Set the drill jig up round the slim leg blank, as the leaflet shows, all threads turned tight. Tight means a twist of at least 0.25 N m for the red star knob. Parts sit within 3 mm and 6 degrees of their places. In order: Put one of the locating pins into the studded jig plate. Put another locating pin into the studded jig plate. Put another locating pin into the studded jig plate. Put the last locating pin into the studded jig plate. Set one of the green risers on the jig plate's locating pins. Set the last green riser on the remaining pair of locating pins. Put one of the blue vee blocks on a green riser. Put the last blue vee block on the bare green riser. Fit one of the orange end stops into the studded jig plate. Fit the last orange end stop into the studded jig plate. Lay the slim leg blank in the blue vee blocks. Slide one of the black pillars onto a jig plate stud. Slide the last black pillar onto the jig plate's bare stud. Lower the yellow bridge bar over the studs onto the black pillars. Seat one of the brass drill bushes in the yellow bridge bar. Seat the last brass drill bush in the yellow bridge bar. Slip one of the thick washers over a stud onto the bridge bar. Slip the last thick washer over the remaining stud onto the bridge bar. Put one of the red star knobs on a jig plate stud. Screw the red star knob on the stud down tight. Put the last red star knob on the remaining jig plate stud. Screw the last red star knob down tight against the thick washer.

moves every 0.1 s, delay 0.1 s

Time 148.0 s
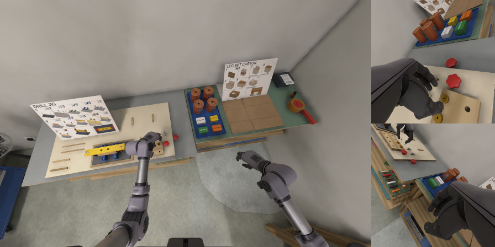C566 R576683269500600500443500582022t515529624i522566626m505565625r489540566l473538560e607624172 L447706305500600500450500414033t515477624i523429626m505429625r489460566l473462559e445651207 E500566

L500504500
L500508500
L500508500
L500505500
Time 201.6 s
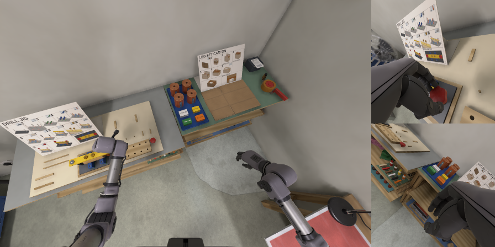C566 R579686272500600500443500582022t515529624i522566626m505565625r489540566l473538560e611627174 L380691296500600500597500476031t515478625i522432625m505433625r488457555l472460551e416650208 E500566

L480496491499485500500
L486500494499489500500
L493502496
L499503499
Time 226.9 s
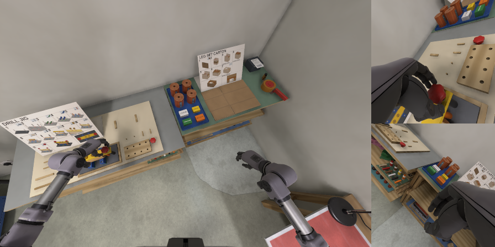C566 R578686272500600500443500582022t515529624i522566626m505565625r489540566l473538560e611627174 L371695291500600499481499402045t515483624i523423625m505423625r489460566l473462559e374619192 E500566

L500501501501449500500
L500500501501445501500
L499500501500444501500
L499500501500443501500
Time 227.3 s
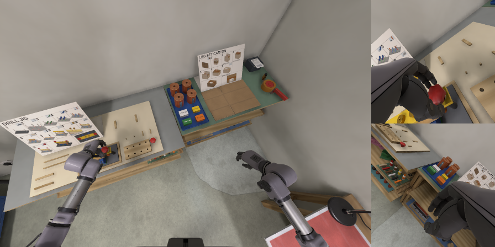C566 R578686271500600500443500582022t515529624i522566626m505565625r489540566l473538560e610627174 L371695291501600500558500418045t515483624i523423625m505423625r489460566l473462559e394638191 E500566

L499500501500445501500
L500500500499443501500
L500499500499443501500
L500499501499444501500
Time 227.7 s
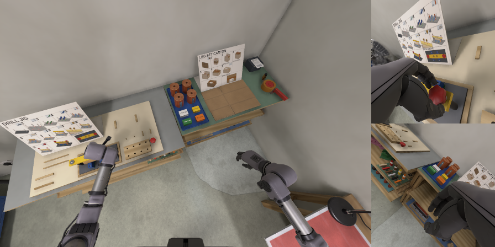C566 R579686272500600500443500582022t515529624i522566626m505565625r489540566l473538560e610627174 L371695291501600501597499475045t515483624i523423625m505423625r489460566l473462559e407647203 E500566

L500500500499444501500
L500499500499454501500i500503500m500504500
L500499500499472500500t501500500i500504500m500505500
L500500499499487500500t500501500i500504500m500505500
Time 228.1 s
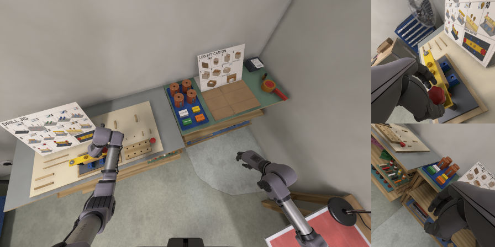C566 R578686272500600500443500582022t515529624i522566626m505565625r489540566l473538560e610627174 L371695291500600501588500547044t515483624i523424625m505424625r489460566l473462559e415648223 E500566

Li500504500m500505500
L501500500499499500500i500504500m500504500
Lt500499500i500499500m500499500
Lt500489499i500503500m500503499r500500499l500500499
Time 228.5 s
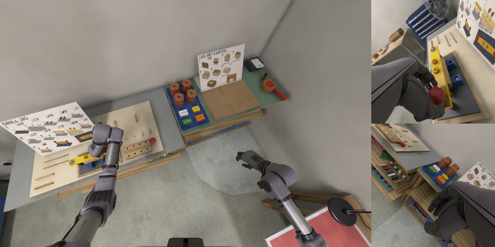C566 R579686272500600500443500582022t515529624i522566626m505565625r489540566l473538560e610627174 L371695291500600500582500557039t515484624i523429625m505430625r489460566l473462559e415647227 E500566

Lt500498500i500501500m500501500r500500501l500500501
Lt500496500i500503500l500500501
L500500500500501500500t501489498i500504499m500504499r500500499l500500499
L500500500500505500500t502476494i499509497m500510496r500500497l500500497
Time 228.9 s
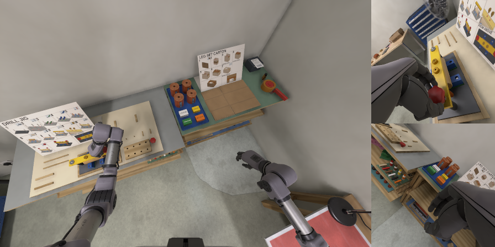C566 R578686272500600500443500582022t515529624i522566626m505565625r489540566l473538560e610627174 L371695291500600500582500557035t515481624i523430625m505431625r489460566l473462560e415647227 E500566

L500500500500513500500t503466489i499515496m500515494
L499500500500530500500t502469490m500514494r500500497l500500497
L499500500500546500500i499516496m500515495r500500497
L500500500500554500500t503471491i499514496m500514495l500500498
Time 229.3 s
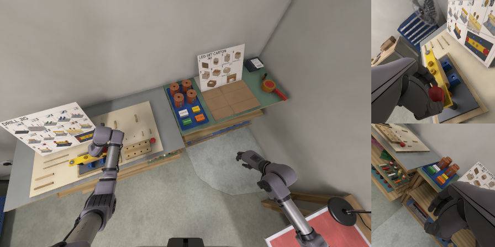C566 R579686272500600500443500582022t515529624i522566626m505565625r489540566l473538560e610627174 L371695291500600500593500538031t515477624i522431625m505432624r489460563l473462557e415648221 E500566

L500500499500555500500t502474493i499512497m500512496r500500497l500500498
L500500499501556500500t502478495i499510498m500509497l500500498
L500500499501555500500t501482496i499508499m500507498r500499497l500499498
L500500499500557500500t500486497i500506499m500506498r500499497l500499498
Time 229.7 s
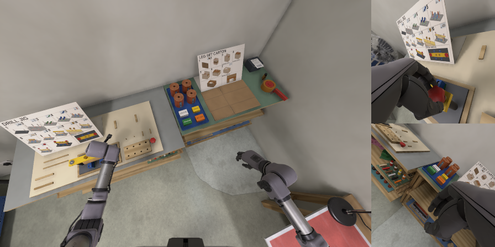C566 R579686272500600500443500582022t515529624i522566626m505565625r489540566l473538560e611627174 L371695292500600500593500462031t515478624i522432625m505433625r489460559l473462554e406646201 E500566

L500501499500555500500t499489498i500505499m500505499l500499498
L500501498500556499500t499492498i500504499m500503499r500499498
L500501498500554499500l500499499
L499500498500550499500r500498499
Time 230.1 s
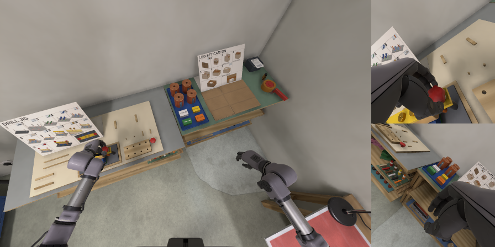C566 R579686272500600500443500582022t515529624i522566626m505565625r489540566l473538560e611627174 L372695292499600499536500407032t516478624i522430626m505432625r488458556l473461552e386632188 E500566

L499501498500544499500t499488498i500507498m500507498r500499500l500499499
L499501498500541499500t500482496i499511498m500510497l500499500
L498501498499540500500t500480495i499511497m500510496
L498501498499541500500
